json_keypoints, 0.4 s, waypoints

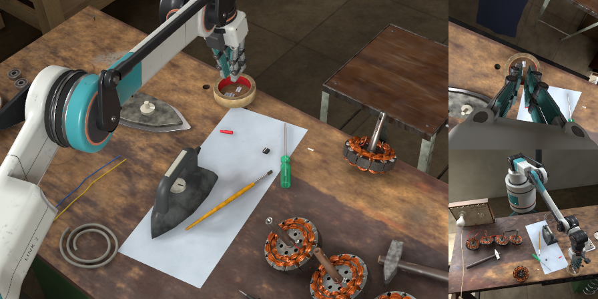R 453 828 81, 8 16 -98, 81 -58 -3, 12. Camera 420 -417 1102, 0 70 -71, 99 -7 -8
{"arm": {"points": [442.6, 808.1, 198.7, 439.4, 837.2, 81.2, 465.8, 818.4, 80.3]}}

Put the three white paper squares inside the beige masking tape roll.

{"arm": {"points": [437.3, 802.9, 231.4, 414.6, 837.3, 113.0, 473.5, 795.2, 111.7]}}
